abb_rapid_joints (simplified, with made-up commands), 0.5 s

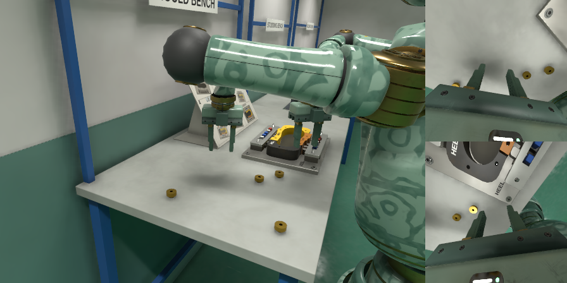R joints 110 13 -102 122 -115 93 112, 339 -9 100, 0 0 -100, -52 -86 0, 47. L joints 112 41 -109 106 -113 91 -11, 494 190 90, 0 0 -100, -73 -68 0, 47. Torso joints 252. Base. Camera -41 738 409, 67 -64 -37, -68 -73 3
T_ROB_R: MoveAbsJ [110.1,13.0,-101.6,122.4,-115.5,92.7,111.7], v10, fine, tool0;
T_ROB_R: g_MoveTo 47.1;
T_ROB_L: MoveAbsJ [111.7,41.5,-108.8,106.4,-112.9,91.1,-10.6], v10, fine, tool0;
T_ROB_L: g_MoveTo 47.1;
Set_torso [252.0];
Set_base [0.0,0.0,0.0];

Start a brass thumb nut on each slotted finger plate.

T_ROB_R: MoveAbsJ [113.2,-0.6,-103.9,104.7,-107.6,87.4,57.8], v200, fine, tool0;
T_ROB_L: MoveAbsJ [113.6,57.1,-111.3,106.5,-114.4,92.4,-13.4], v300, fine, tool0;
Set_base [-0.1,-0.1,0.0];
